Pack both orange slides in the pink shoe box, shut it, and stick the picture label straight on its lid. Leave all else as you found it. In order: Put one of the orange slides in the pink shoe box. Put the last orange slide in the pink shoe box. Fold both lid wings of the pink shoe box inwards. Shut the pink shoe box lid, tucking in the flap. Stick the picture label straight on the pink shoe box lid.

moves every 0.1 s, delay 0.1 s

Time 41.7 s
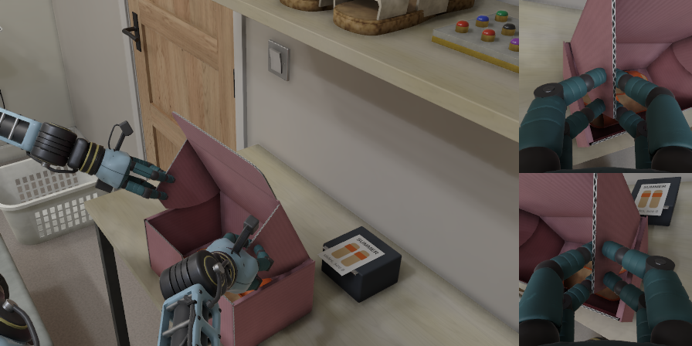C531 R496658438533548581581529450000t519491631i519504629m481504629r481492632e475631317 L453658492586548514531470410000t518507631i519494629m481493629r481506631e338629520

R494504498 L497504497503501496500
Rt500526483i500468477m500469477r500540467 L499501498
hold
R498500501 Lt500474482r500461467
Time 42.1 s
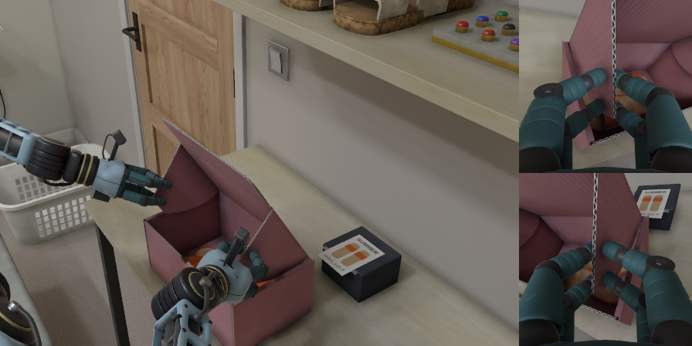C531 R495659437534543583583528451000t519491631i519504629m481504629r481492632e473629315 L452659491589544515530472409000t518507631i519494629m481493629r481506632e336632519

Lt500479487i500526483m500525485r500468477
Lt500493496i500510495m500509496r500488494
L499499500500502500500t500501500i500499500m500499500r500501500
Lt500503500i500497500m500497500r500503500
Rt500527483i500469478m500469478r500541466 L498498501500502501500t500505500i500496500m500495500r500504499
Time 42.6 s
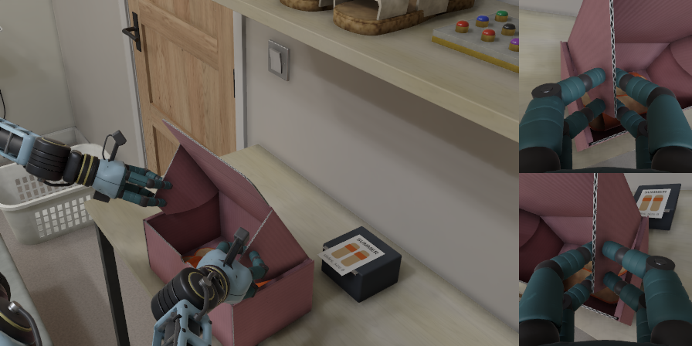C531 R495659437534543583583528451000t519491631i519504629m481504629r481492632e473630315 L452659490589543514529472409000t518509631i519492629m481492629r481509632e336632519

L495496500500504502500t500517500i500482501m500481501r500519498
R499499500 L491493499500507505500t500528500i500466500m500468501r500530498
L485488499500513507500i500463498r500525499
L481483502501517507500i500482500m500479500
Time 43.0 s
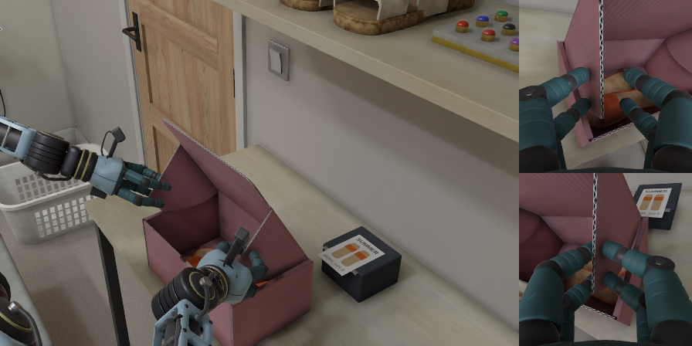C531 R495660437534544583583528452000t519491631i519504629m481504629r481492632e474630315 L450658490588547510525473407044t518530631i519470631m481470631r481529631e334630519

L480478511502521504500t500504500i500497500m500495500
L481475521504522500500i500505501m500501500r500502500
L483472528504523496500i500504501
Rt500527482i500469479m500469479r500541465 L486471531505523495500
